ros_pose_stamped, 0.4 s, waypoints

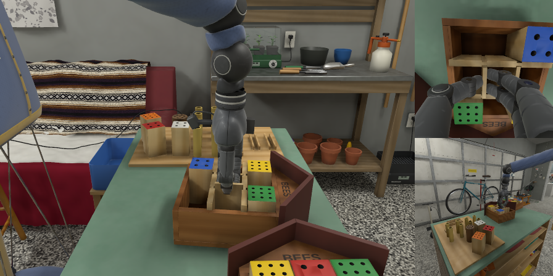R 771 -319 948, -1 3 -100, 15 99 3, 1, tips 0 -11 175, 15 12 177, -15 13 177. Base. Camera 719 -958 1319, 1 92 -38, 100 -1 0
pose: {position: {x: 0.7708, y: -0.3194, z: 0.9481}, orientation: {x: -0.075, y: -0.997, z: -0.016, w: 0.004}}
gripper: {position: 0.0014}
thumb: {thumb_x: 0.0000, thumb_y: -0.0114, thumb_z: 0.1753}
index: {index_x: 0.0152, index_y: 0.0120, index_z: 0.1772}
middle: {middle_x: -0.0152, middle_y: 0.0130, middle_z: 0.1768}
base: {forward: 0.0000, left: 0.0000, turn_left: 0.000}

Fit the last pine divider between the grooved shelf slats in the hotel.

pose: {position: {x: 0.7708, y: -0.3194, z: 0.9381}, orientation: {x: -0.075, y: -0.997, z: -0.017, w: 0.003}}
gripper: {position: 0.0008}
thumb: {thumb_x: 0.0000, thumb_y: 0.0157, thumb_z: 0.1603}
index: {index_x: 0.0152, index_y: -0.0112, index_z: 0.1658}
middle: {middle_x: -0.0152, middle_y: -0.0095, middle_z: 0.1660}
